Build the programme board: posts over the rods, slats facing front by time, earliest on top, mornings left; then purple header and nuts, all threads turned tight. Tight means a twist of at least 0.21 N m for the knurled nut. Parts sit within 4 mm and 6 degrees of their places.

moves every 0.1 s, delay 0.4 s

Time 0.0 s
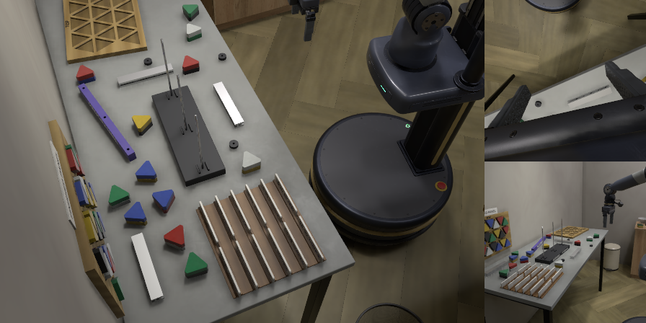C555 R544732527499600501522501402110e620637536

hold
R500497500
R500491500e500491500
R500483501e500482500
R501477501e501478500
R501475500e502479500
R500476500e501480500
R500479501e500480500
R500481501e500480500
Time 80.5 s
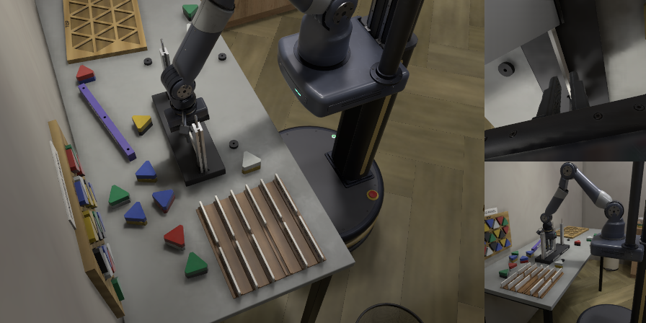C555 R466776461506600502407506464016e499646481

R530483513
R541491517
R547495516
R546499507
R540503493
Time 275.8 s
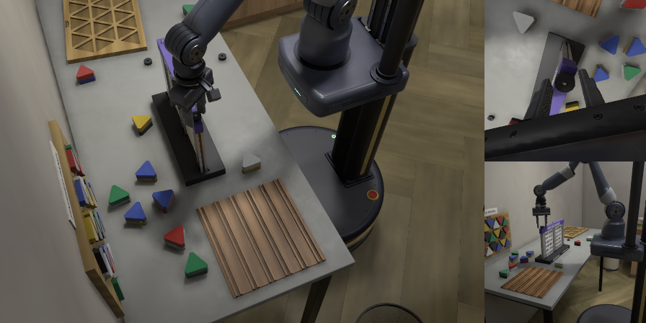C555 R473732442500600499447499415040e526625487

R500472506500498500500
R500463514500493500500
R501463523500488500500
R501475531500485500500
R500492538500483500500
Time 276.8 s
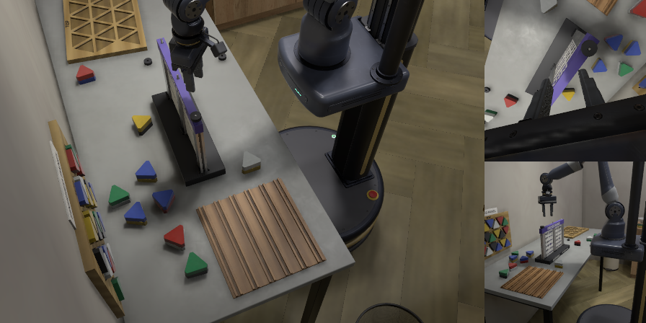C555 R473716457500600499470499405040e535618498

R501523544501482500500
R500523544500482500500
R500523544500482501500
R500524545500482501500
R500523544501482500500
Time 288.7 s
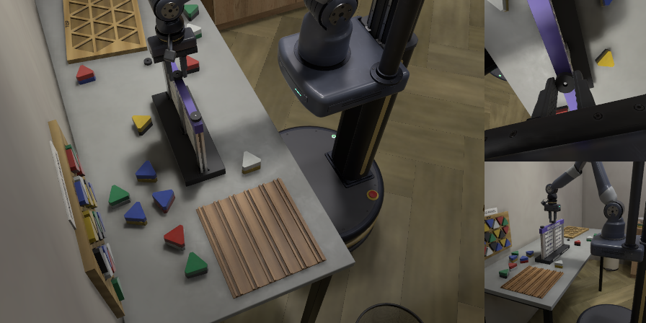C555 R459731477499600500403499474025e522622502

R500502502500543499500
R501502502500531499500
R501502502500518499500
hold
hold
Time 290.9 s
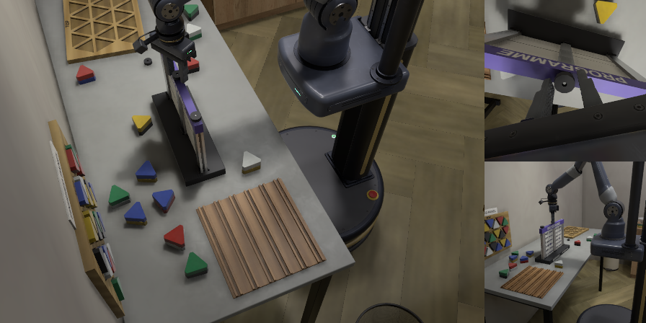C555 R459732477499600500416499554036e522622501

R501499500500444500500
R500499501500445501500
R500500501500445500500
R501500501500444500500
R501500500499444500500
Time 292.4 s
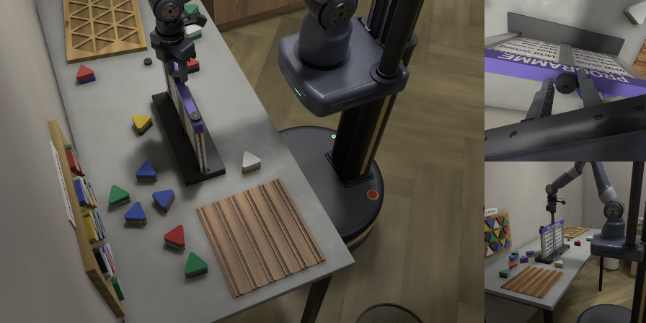C555 R459732477500600500583500444036e522622501

R501499501500444501500
R501499500500444501500
R500500500500445500500
R500500501500445500500
R500500501499447500500
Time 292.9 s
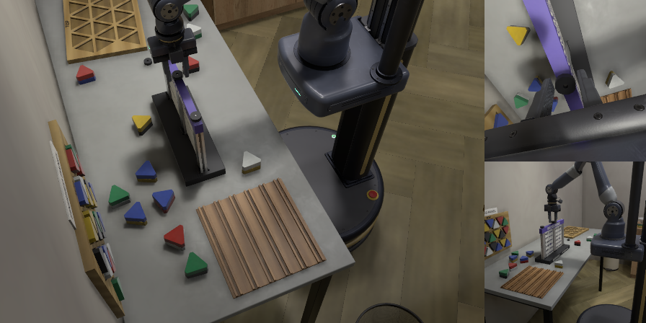C555 R459732477500600500590500543036e522622501

R501499501499457500500
R501499501500471500464
R501499501500494500500
R500500500500518500500
R500500501500537500500
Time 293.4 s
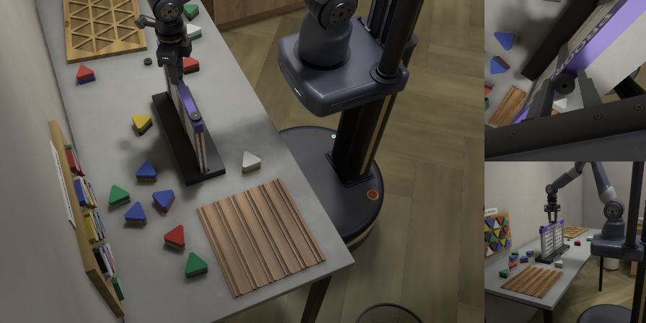C555 R459732477500600500512500599036e522622501

R500500502500549500500
R500500502500555500500
R500500502500555500500
R500500502501556500500
R500500502501556499500
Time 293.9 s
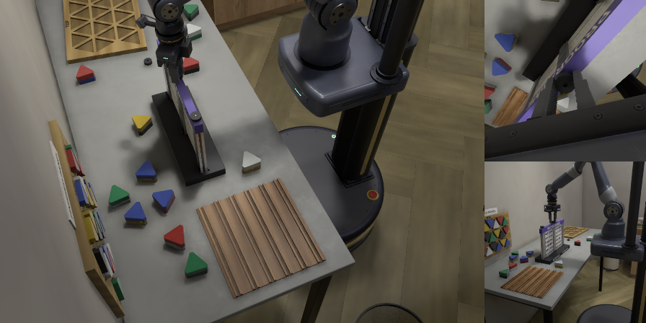C555 R459732477500600500533500595025e522622501

R500500502500556499500
R500500502500555499500
R500499502501556499500
R500499502501556499500
R500499502500556499500
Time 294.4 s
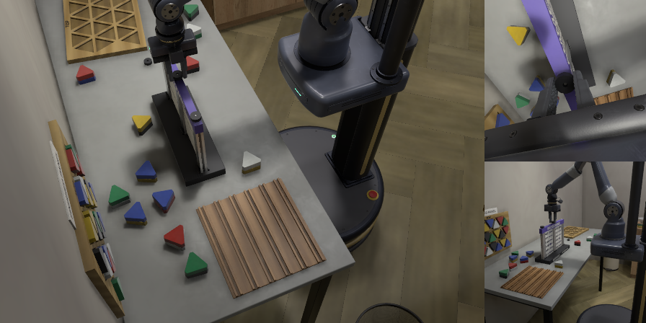C555 R459732477499600500598501522025e522622501

R501499502500555499500
R501499502500555499500
R501499502500555499500
R501499502500555499500
R501499502500555499500
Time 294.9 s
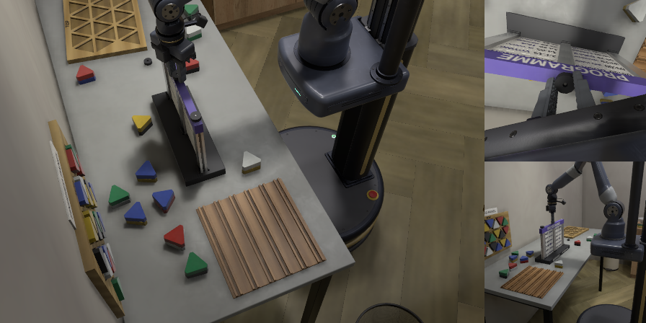C555 R459732477499600500568501427025e522622501

R501499502499556499500
R501499502499556499500
R501499502500555499500
R501499502500556499500
R501499502500555500500
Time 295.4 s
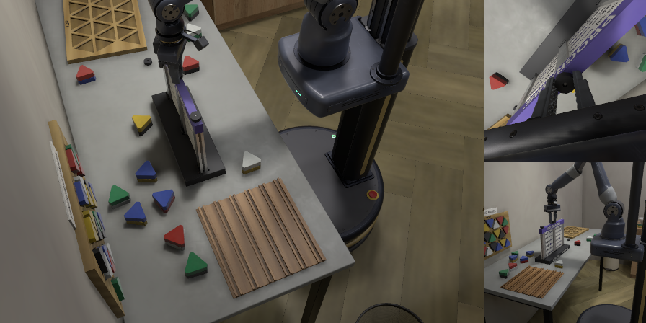C555 R459732477499600500473500404025e522622501

R500499502500555500500
R500499502500555499500
R500499502500555500500
R500499501500555500500
R500499501500554500500
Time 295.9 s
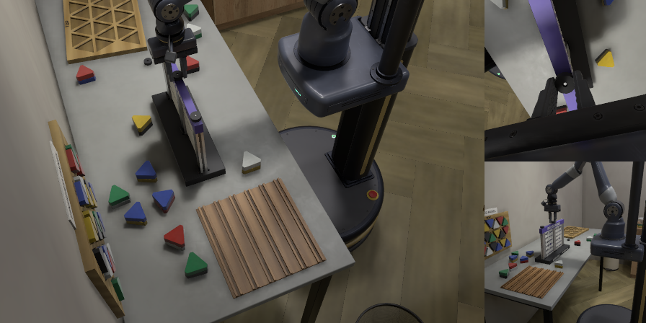C555 R459732477499600500404499473025e522622501

R500499502500543500500
R500499502500532500500
R500499502500516500500
R500499502500505500500
hold
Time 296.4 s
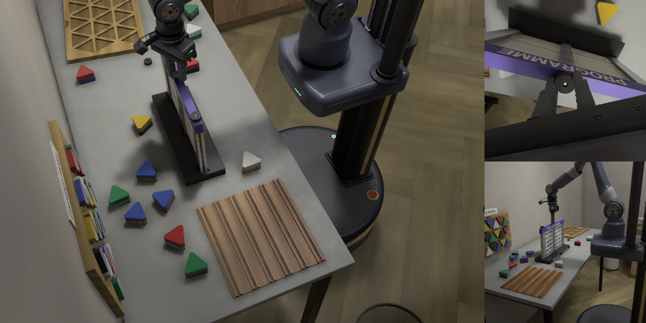C555 R459732477499600500425500566025e522622501

hold
R500499501
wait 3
R500500501500500500500
hold
hold
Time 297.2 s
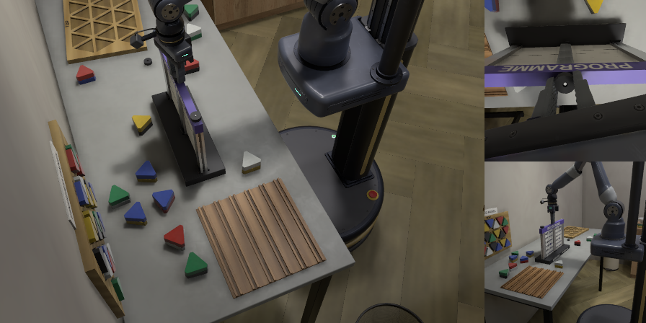C555 R459732477499600500441500581025e522622501

hold
R500499501500492500511
R500499501500482500500
R501499501500467500500
R501499501500453500500
R501499501500445500500
R500500501499444500500
R500500501499444500500
R500500501500444500500
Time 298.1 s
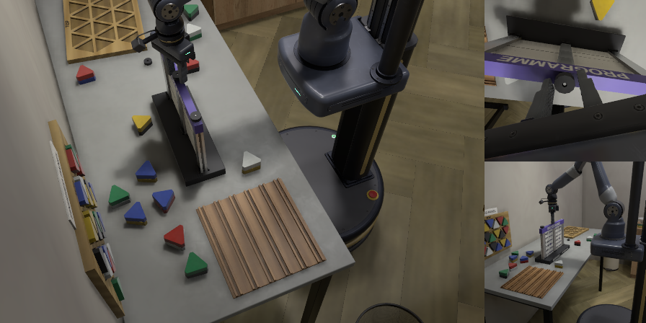C555 R459732477499600500422500562036e522622501

R501499500500445500500
R501499500500445500500
R501499501499444501500
R500500501499445501500
R500500501500444500500
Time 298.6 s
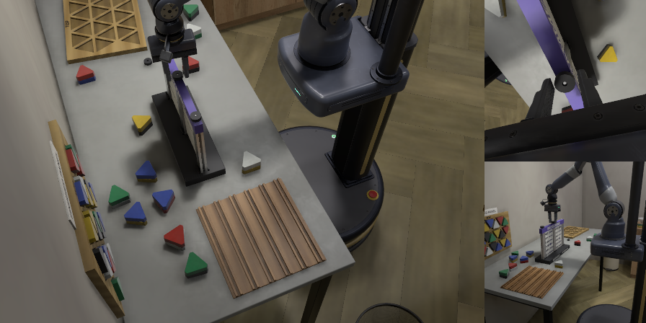C555 R459732477500600500407500464036e522622501

R500500501500444500500
R501499500500444500500
R501499501500445500500
R501499501500444500500
R500500501499445501500
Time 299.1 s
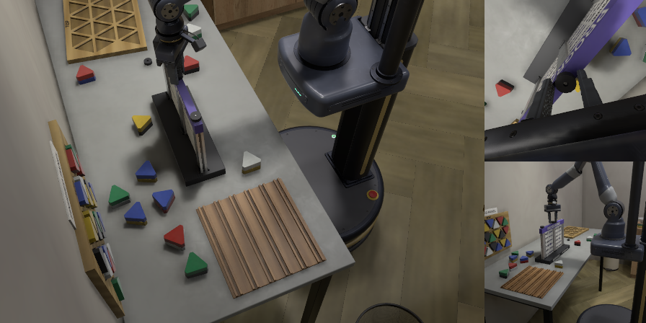C555 R459732477500600500483500401036e522622501

R500500500499445501500
R501499501500444500500
R501499501500445500500
R500500501500444500500
R500500501500445501500
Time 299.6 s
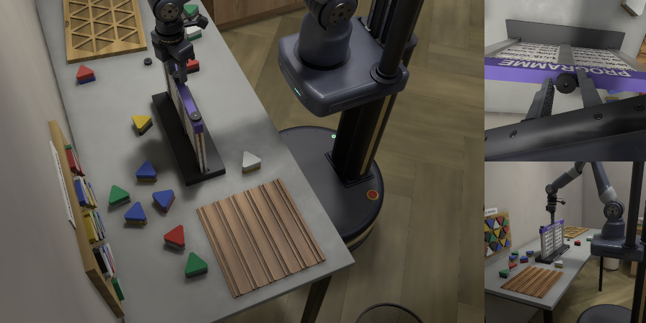C555 R459732477500600500576500435036e522622501

R500499500500444501500
R501499500500444500500
R501500500500444500500
R501500501499444500500
R501499501499447500500
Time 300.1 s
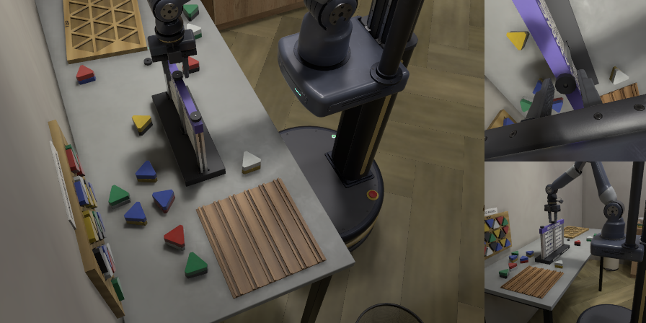C555 R459732477500600500594500533036e522622501

R500499501500457500500
R500499501500471501464
R500500501500495500500
R501500501500518500500
R500500501500537500500
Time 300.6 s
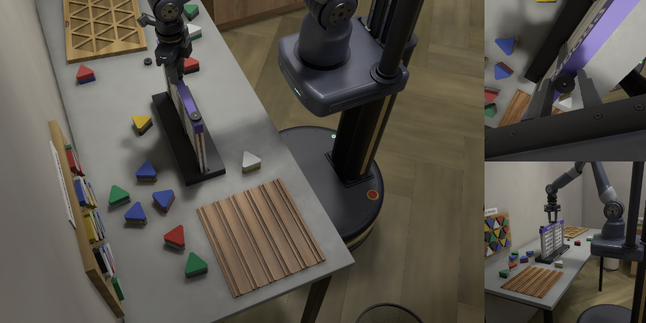C555 R459732477500600500520500598036e522622501

R500500501500549500500
R500500501500554500500
R500500502500554500500
R500500502500555500500
R500500502500555499500
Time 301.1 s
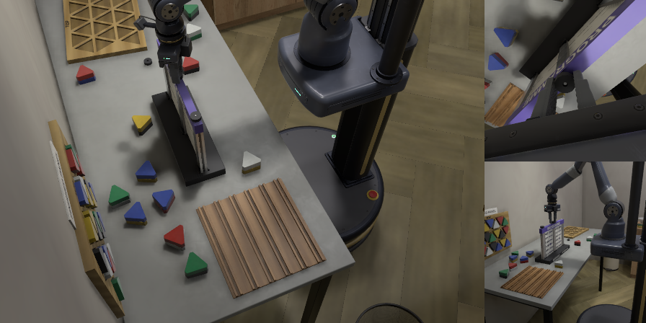C555 R459732477500600500523500597026e522622501

R500500502500555499500
R500500502501555499500
R500500502501555499500
R501500502501555499500
R501500502500555499500
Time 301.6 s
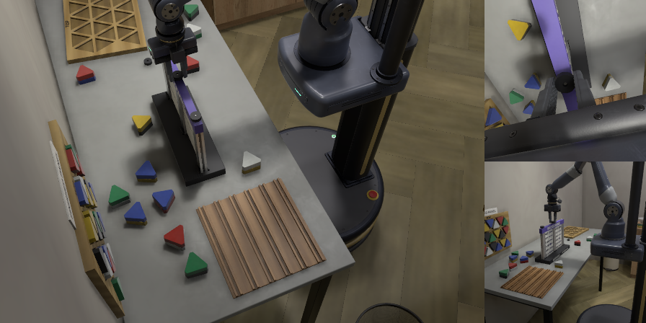C555 R459732477499600499595501531026e522622501

R501499502500554499500
R501499502500555499500
R501499502500556499500
R501499502500555499500
R501499502500555499500
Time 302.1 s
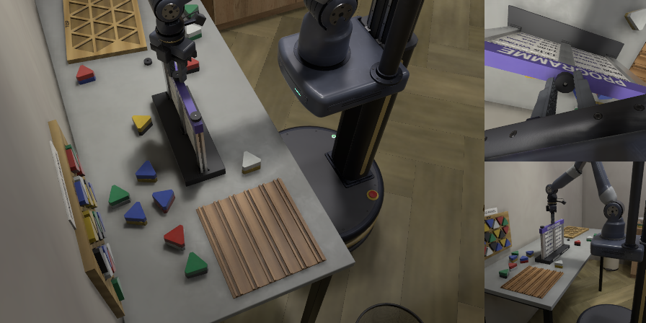C555 R459732477499600500576501434026e522622501

R501499501500555499500
R501499501500554499500
R501499501500555500500
R500499501500555500500
R500499502500555500500
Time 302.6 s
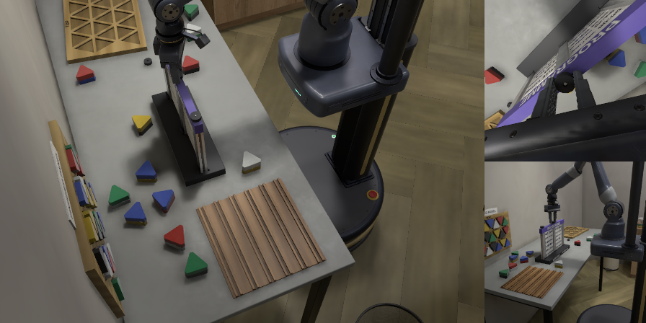C555 R459732477499600500483500402026e522622501

R500499502500555500500
R500499501500555500500
R500499501500556500500
R500499501500555499500
R500499501500553499500
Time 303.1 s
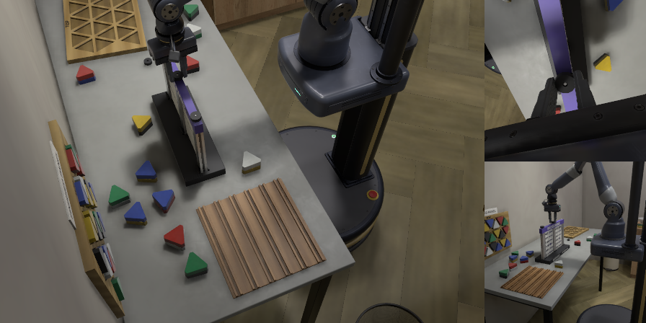C555 R459732477500600500407500463026e522622501

R500499501500544499500
R500499501500531499500
R500499501500517500500
hold
hold
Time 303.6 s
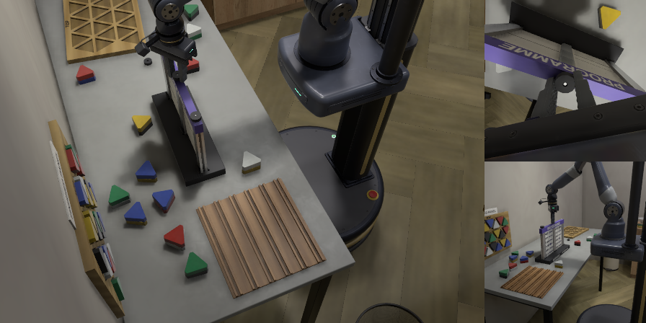C555 R459732477499600500420500560026e522622501

hold
R500499501500492500510
R500499501500482500500
R501499501500467500500
R501500501500453500500
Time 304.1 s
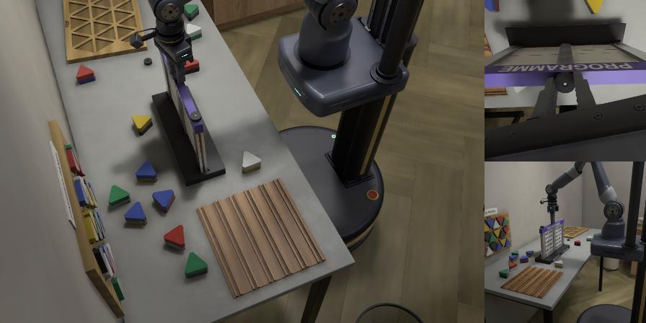C555 R459732477499600500441500581026e522622501

R501500501500446500500
R501500501499444500500
R501499501499444500500
R500499501500446500500
R500499500500445500500
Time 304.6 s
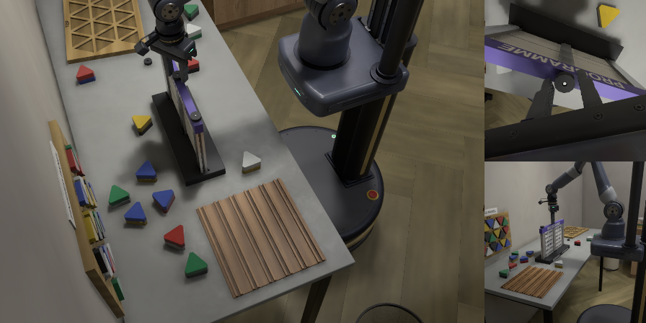C555 R459732477499600500411499545036e522622501

R500500500500444500500
R501500501499444501500
R501500501499445501500
R501499501500444500500
R500499501500445500500
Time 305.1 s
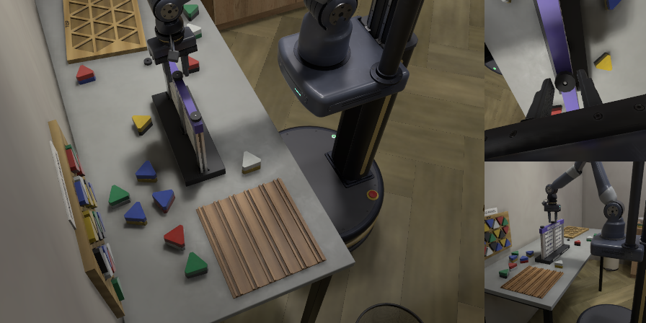C555 R459732477500600500416500446036e522622501

R500499501500445500500
R500500501500445500500
R501500500500445500500
R501500500499444501500
R501499501499444501500
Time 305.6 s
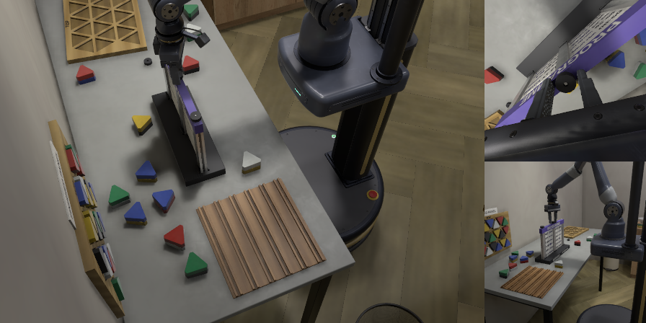C555 R459732477500600500505500400036e522622501

R500499501500445500500
R500499501500445500500
R500500501500445500500
R501500501500445501500
R501500500500444501500
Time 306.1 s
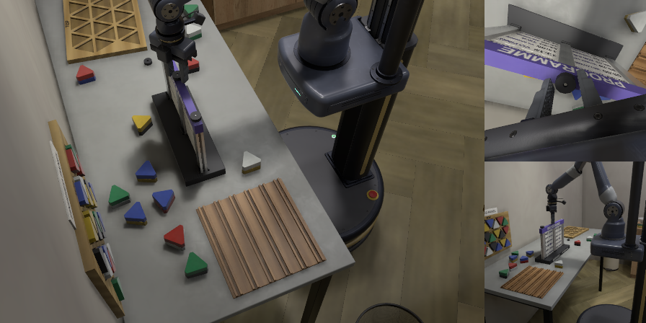C555 R459732477499600499588500453036e522622501

R501499500500444500500
R500499501500444500500
R500499501499445500500
R501499501499447500500
R501500501500457501500
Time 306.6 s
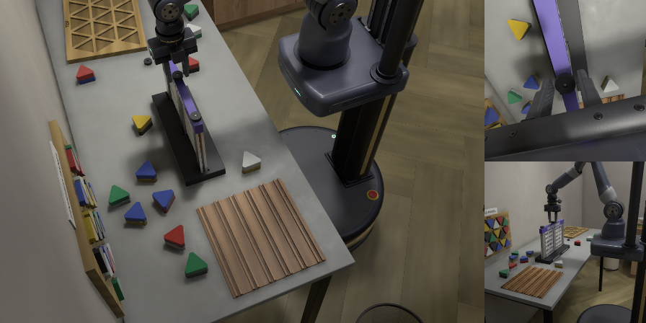C555 R459732477499600500586500552036e522622501

R500500501500471501464
R500499500500494500500
R501499500500517499500
R501499501500537500500
R501499501500549500500
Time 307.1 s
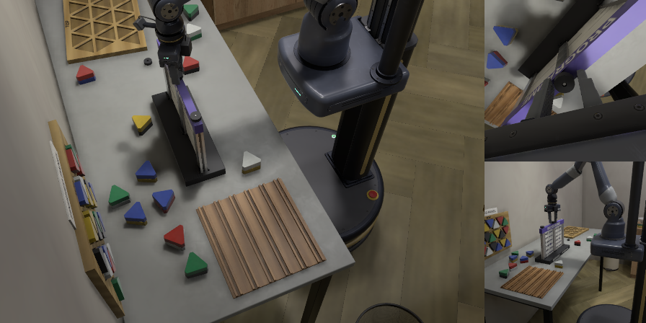C555 R459732477500600500506500600036e522622501

R501499501500555500500
R501499501500555500500
R501499501500555499500
R501499501500555499500
R500499501500555499500
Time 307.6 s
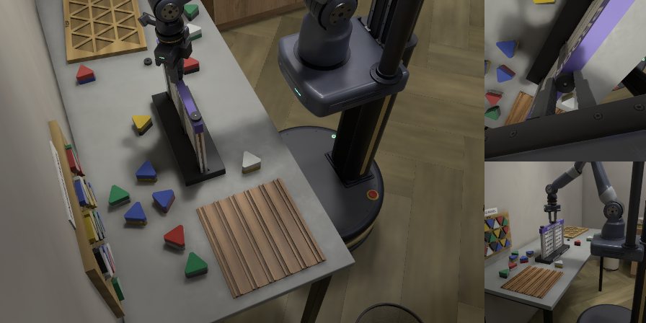C555 R459732477499600500542500591026e522622501

R500499501500555499500
R500499501500555499500
R500499501500556499500
R500499501500555499500
R500499501500554499500
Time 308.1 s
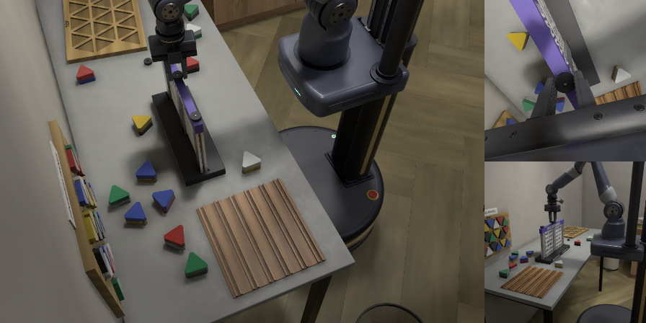C555 R459732477499600500599501510026e522622501

R500499501500554499500
R500499501500555499500
R500499501499554499500
R500499501499554499500
R500499501500556500500
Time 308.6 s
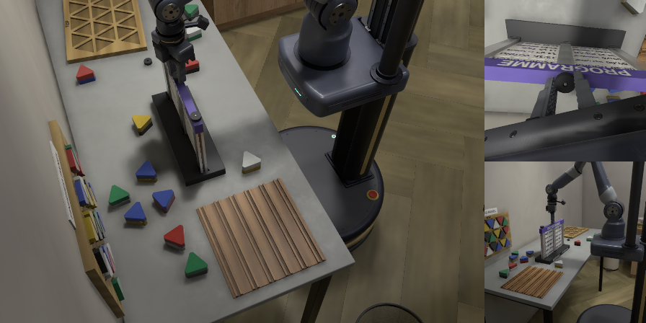C555 R459732477499600500561501421026e522622501

R500499501500555500500
R500499502500556500500
R500499502500554500500
R500499502500554500500
R500499502500555500500
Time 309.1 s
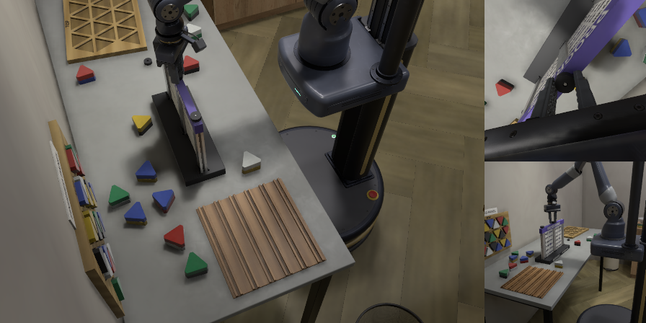C555 R459732477500600500464500407026e522622501

R500499502500554500500
R500499502500555499500
R500499502500555499500
R500499502500553499500
R501499502500543499500
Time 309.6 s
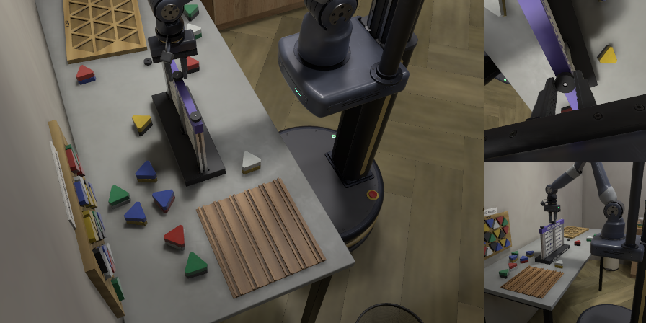C555 R459732477499600500401499483026e522622501

R501499502500531499500
R501498502500516499500
R501498502500506499500
hold
hold
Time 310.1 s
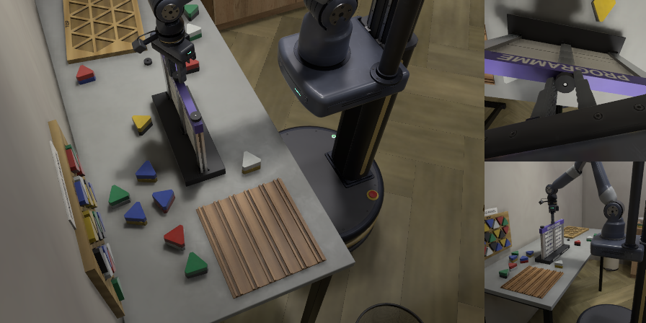C555 R459732477499600500430499571026e522622501

R501499501500500500500
hold
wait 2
R501499501500491500510
R501499501500481499500
R501498501500466499500
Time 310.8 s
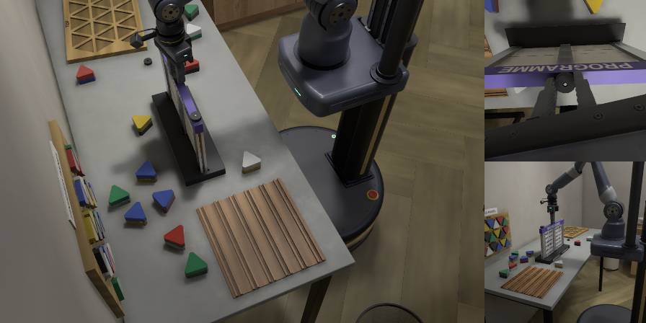C555 R459732477499600500442499581026e522622501

R500499501499453500500
R500500501499447501500
R500500501500446501500
R501499501500445500500
R501499501500444500500
